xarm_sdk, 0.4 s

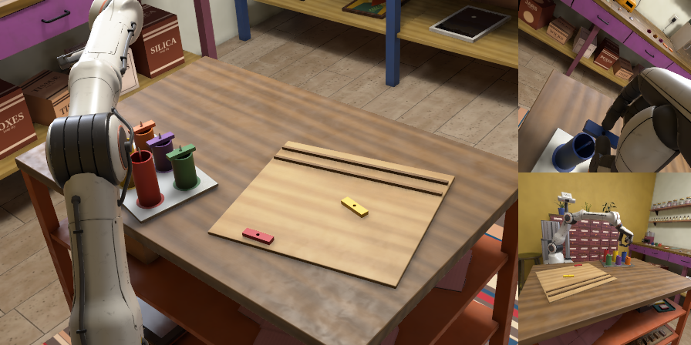R 561 518 152, 2 6 -100, 33 94 7, 3, tips 24 49 154, 26 82 156, 9 64 89, -15 61 79, -31 60 72. Base. Camera -312 -599 902, 64 51 -57, 57 -82 -10
arm.set_servo_cartesian([561.3, 518.2, 151.6, 176.2, -0.1, 160.9])
arm.set_gripper_position(20)
arm.move_thumb(24.4, 48.6, 154.4)
arm.move_index(25.6, 82.2, 156.3)
arm.move_middle(9.1, 64.0, 89.1)
arm.move_ring(-14.7, 61.1, 79.4)
arm.move_little(-31.3, 59.8, 72.2)
base.move(0.0, 0.0, 0.0)

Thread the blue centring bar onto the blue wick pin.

arm.set_servo_cartesian([560.3, 517.3, 130.2, 176.1, -0.1, 159.1])
arm.set_gripper_position(0)
arm.move_thumb(25.5, 56.3, 151.0)
arm.move_index(26.7, 74.3, 152.6)
arm.move_middle(9.2, 63.2, 89.7)
arm.move_ring(-15.1, 61.6, 79.1)
arm.move_little(-30.6, 59.8, 72.2)
base.move(-0.1, 0.1, 0.0)
